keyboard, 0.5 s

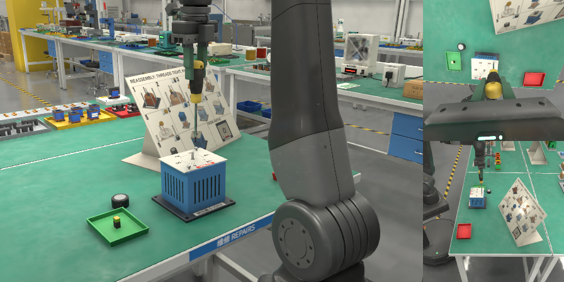R -37 160 962, -1 100 0, 66 0 75, 31. Base. Camera 469, 0 32 95, 100 -1 0

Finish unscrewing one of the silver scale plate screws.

> f5 w1 x9
